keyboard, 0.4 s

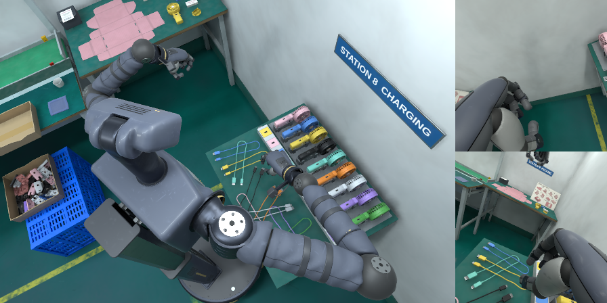R 3 1002 441, -35 91 23, -36 -36 86, 7, tips 15 30 125, 15 63 125, 6 43 75, -10 40 67, -22 39 59. L -280 839 777, 0 100 0, -66 0 -75, 10, tips 18 -29 106, 18 -64 108, 6 -43 74, -10 -40 66, -22 -39 60. Base. Camera 1224, -12 88 45, 99 14 0

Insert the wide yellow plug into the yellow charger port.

R> a7 f35 s13 i3 q8 j2
